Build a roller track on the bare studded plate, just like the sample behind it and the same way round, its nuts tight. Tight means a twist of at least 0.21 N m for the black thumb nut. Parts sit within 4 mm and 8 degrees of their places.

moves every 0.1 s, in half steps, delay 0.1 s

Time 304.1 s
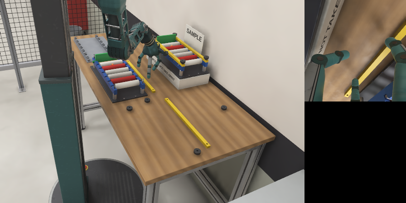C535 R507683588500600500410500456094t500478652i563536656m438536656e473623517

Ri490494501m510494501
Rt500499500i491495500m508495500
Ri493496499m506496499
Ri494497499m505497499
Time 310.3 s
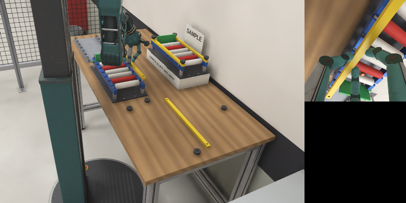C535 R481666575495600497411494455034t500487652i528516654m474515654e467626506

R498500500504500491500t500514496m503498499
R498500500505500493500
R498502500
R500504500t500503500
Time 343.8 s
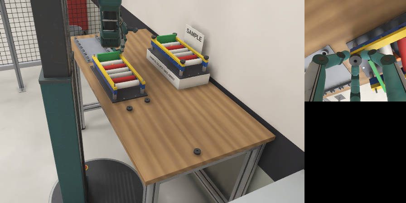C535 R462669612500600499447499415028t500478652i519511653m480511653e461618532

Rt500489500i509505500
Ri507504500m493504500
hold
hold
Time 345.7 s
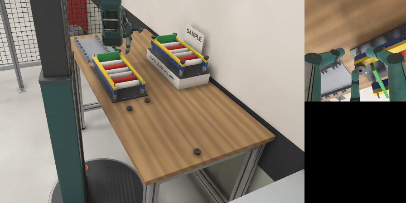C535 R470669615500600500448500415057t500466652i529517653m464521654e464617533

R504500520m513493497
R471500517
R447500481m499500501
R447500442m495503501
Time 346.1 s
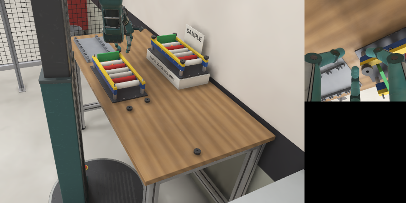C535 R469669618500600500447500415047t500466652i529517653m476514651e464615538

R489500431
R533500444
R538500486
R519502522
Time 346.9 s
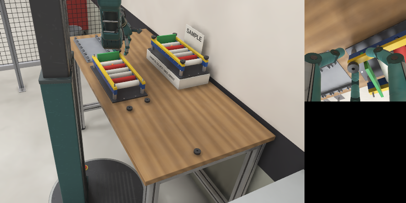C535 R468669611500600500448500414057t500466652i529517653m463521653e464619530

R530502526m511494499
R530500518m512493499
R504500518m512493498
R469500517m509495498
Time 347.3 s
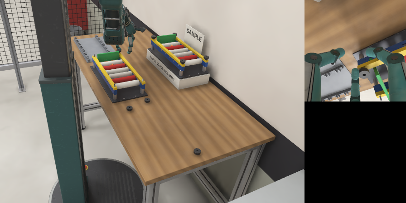C535 R473669617500600500447500415051t500466652i529517653m471517653e465616536

R445500483m499500500
R447500442m496502501
R491500430m495503501
R535500443
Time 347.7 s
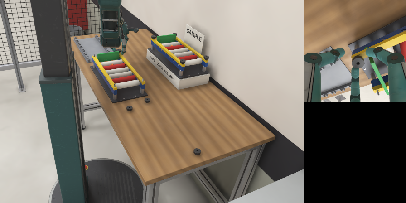C535 R463669611501600500448501415050t500466652i529517653m473516652e462618532

R538500486m498501500
R519502522
R502500536
R498498539
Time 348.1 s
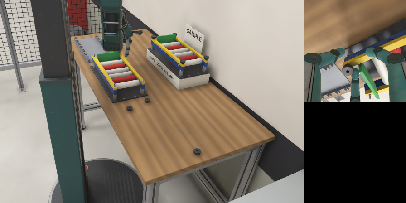C535 R469669607500600499448499415054t500466652i529517653m467519653e464620528

R508500539
R520502535m509495498
R530502526m511494498
R530500518m512493498
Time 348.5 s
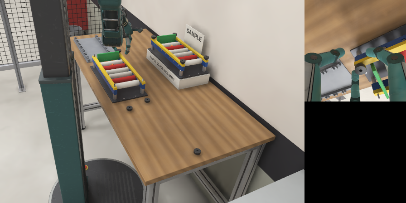C535 R470669615500600500448500415057t500466652i529517653m464521654e464617533

R502500518m512493497
R469498517m508495498
R447500483m499501500
R447500442m496503501
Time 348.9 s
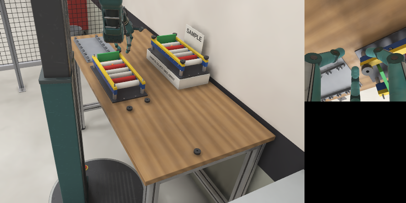C535 R468669618500600500447500415047t500466652i529517653m476514651e464615538

R489500429
R533500444m497502501
R540500485
R519502522
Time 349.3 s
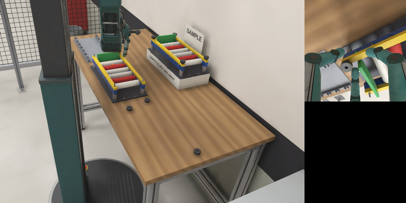C535 R468669606500600501447501415051t500466652i529517653m471517652e463620526

R502502536
R498498539
R508500539
R520502535m509495499
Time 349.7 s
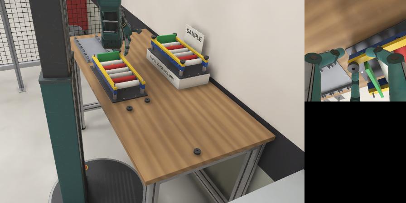C535 R468669611500600500448500414057t500466652i529517653m463521654e464619530

R530502526m510494498
R530500518m512493498
R504500518m512493497
R469500517
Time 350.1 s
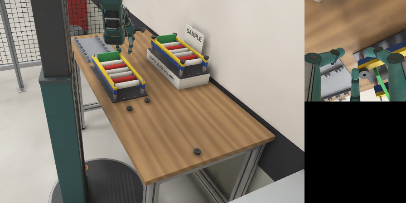C535 R473669617500600500447500415051t500466652i529517653m472516652e465616536

R445500483m499501500
R447500442m496503501
R489500429m495503501
R533500444
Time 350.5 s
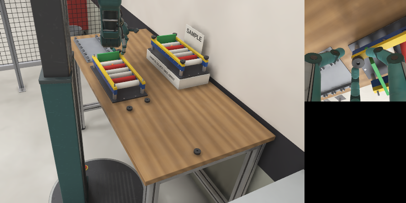C535 R463669611501600500448501415050t500466652i529517653m473516652e462618532

R540500485
R522500524
R502500538
R498498539
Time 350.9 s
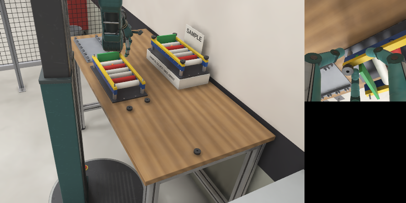C535 R469669608500600499448499415055t500466652i529517653m466519653e464620528

R508500537m507496500
R519502533m509495499
R529502531m511494499
R528500527m512493498
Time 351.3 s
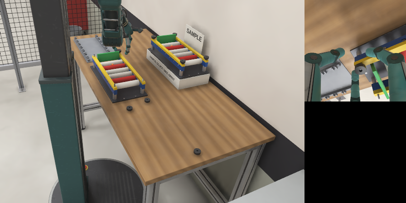C535 R470669615500600500448500415057t500466652i529517653m464521654e464617533

R489498515m512493497
R445498500m502499499
R442500476m497502500
R464500457
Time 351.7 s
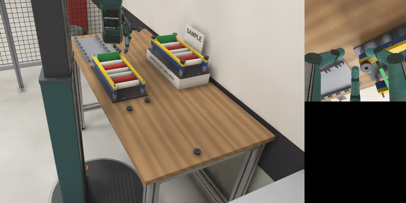C535 R465669617500600500448500415048t500466652i529517653m475515652e463615537

R486500464
hold
hold
hold
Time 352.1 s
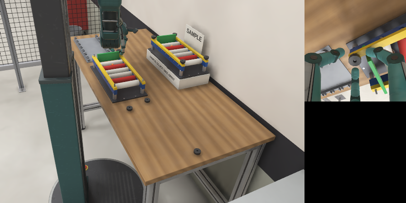C535 R463669611500600500447501415051t500466652i529517653m471517652e462618531

hold
hold
R520500471
R539500453
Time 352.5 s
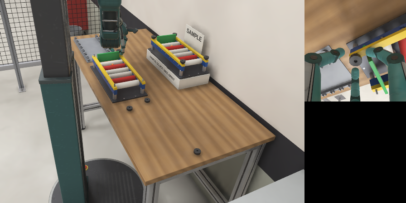C535 R463669611500600500448500415051t500466652i529517653m471517652e462618531

R535500480
R521498522
R508500537
R500498537
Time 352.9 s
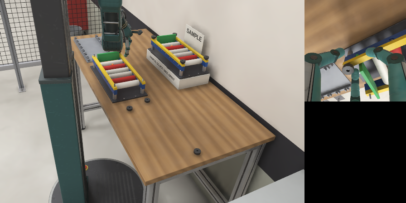C535 R469669608500600499448499415055t500466652i529517653m467519653e464620528

R508500537
R518502535m509495499
R528502527m511494499
R530500518m512493498
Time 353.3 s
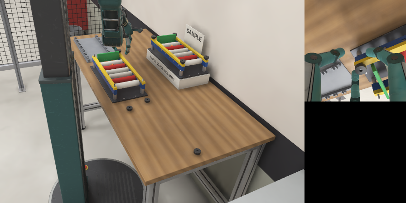C535 R470669615500600500448500415057t500466652i529517653m464521653e464617534

R504498518m512493498
R469498517m506496499
R445500481m498501500
R447500442m495503501
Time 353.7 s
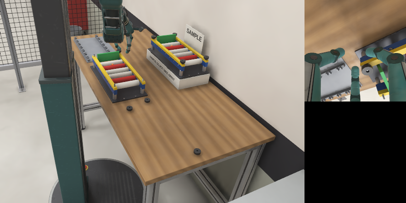C535 R468669618500600500447500415048t500466652i529517653m476514652e464615538

R489500429
R533500444
R539500483
R519500522
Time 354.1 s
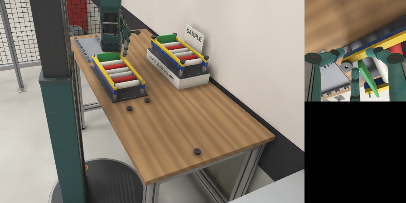C535 R468669606500600501447501415051t500466652i529517653m471517653e463620526

R504500538
R498498539
R508500537m507496499
R519502533m510494498
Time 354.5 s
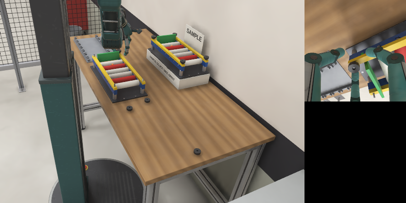C535 R468669612500600500448500414057t500466652i529517653m463521654e464618531

R530500524m511494498
R529500518m512493497
R504500520m513493497
R471498517
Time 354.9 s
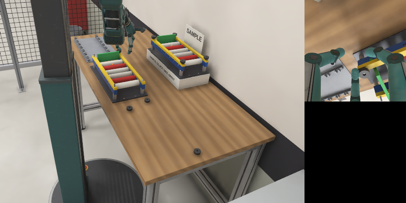C535 R473669617500600500447500415051t500466652i529517653m472516652e465616536

R447500481m499501501
R445500442m495503501
R489500429
R533498444
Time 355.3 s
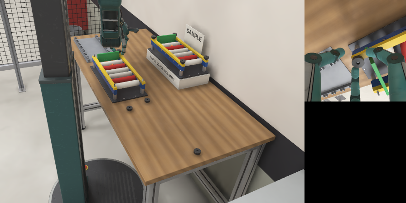C535 R463669611501600500448501415050t500466652i529517653m473516652e462618532

R540500485
R520502524
R504502536
R498498537m502499500
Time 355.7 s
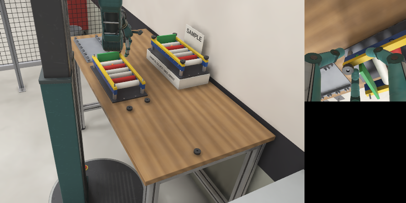C535 R469669608500600499448499415055t500466652i529517653m466519653e464620528

R508500537m507496500
R520502535m509495499
R530500526m511494498
R529500518m513493498
